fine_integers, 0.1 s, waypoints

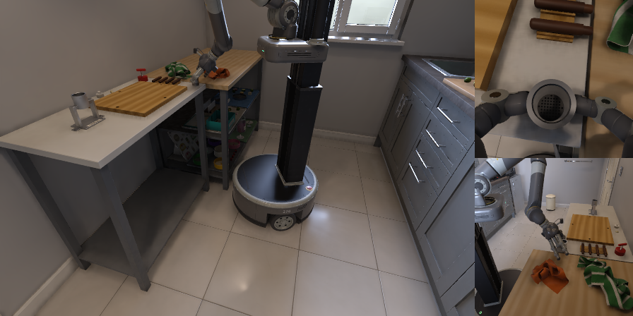R 510 -191 895, 62 -22 -75, -32 -95 2, 40, tips 0 -36 159, 30 124 157, 0 28 160, -30 124 157. Base. Camera 455 1287 1315, -12 -82 -56, -99 13 1
50987,-19062,89489,27886,-4428,10520,4001,0,-3572,15851,3034,12429,15720,0,2759,16014,-3034,12429,15719,0,0,0

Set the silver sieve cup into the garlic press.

50996,-19056,90571,27889,-4429,10520,2366,0,-3206,15729,3034,11420,16520,0,2092,15668,-3034,11420,16520,0,0,0
